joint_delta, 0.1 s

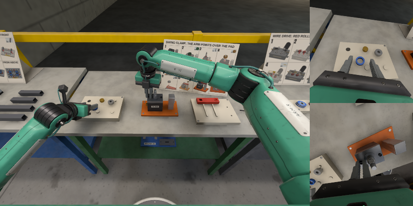R joints 85 11 -83 80 -95 95 83, 620 31 926, -2 0 -100, -25 -97 1, 9. L joints 9 51 -12 128 -148 65 30, 577 327 897, 79 -13 -60, -16 -99 0, 54. Torso joints 581. Base. Head 0 46. Camera 134 2 1374, 69 0 -72, 0 -100 0

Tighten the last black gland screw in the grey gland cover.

R496498507496490505787491 L500500499499500500500500 B500500500
